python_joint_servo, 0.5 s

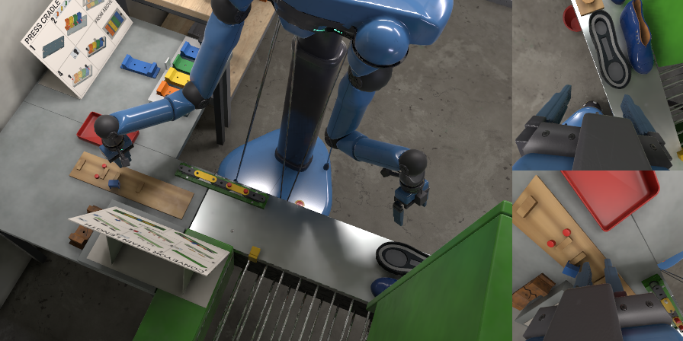R joints 25 17 93 1 -110 83, 491 -403 82, 0 1 -100, -95 30 1, 26. L joints 69 -9 143 0 -113 0, 195 511 195, 13 35 -93, 93 -36 0, 94. Torso joints 655. Base. Camera 930 333 1589, -39 -20 -90, -51 86 4
right.servo_j([0.433, 0.297, 1.618, 0.009, -1.923, 1.443])
right.gripper.move(0.026)
left.servo_j([1.196, -0.149, 2.502, -0.006, -1.972, 0.000])
left.gripper.move(0.094)
torso.move(0.655)
base.move(0.000, 0.000, 0.000)

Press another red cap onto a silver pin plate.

right.servo_j([0.545, 0.471, 1.316, 0.004, -1.788, 1.523])
left.servo_j([1.198, -0.149, 2.500, -0.005, -1.971, -0.001])
